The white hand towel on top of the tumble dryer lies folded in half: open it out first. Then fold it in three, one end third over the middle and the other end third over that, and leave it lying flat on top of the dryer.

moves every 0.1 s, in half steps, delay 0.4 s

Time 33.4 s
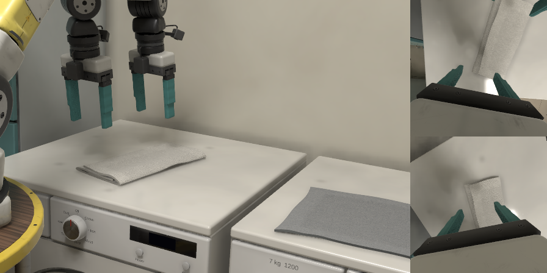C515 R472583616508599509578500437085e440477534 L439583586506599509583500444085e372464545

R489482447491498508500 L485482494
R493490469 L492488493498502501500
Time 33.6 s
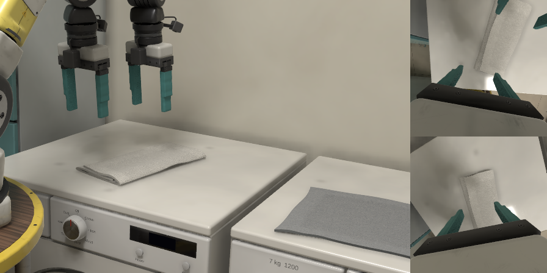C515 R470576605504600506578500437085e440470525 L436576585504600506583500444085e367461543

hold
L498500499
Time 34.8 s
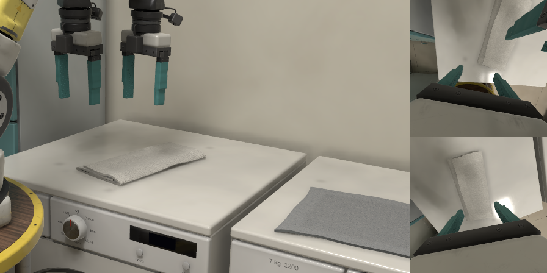C515 R468572592499600498579500439085e439466518 L433572584503600503582499442085e365460543

hold
hold
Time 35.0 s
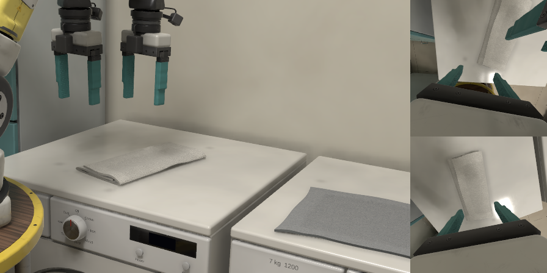C515 R468572592499600498579500439085e439467518 L433572584503600503582499442085e365460543

done
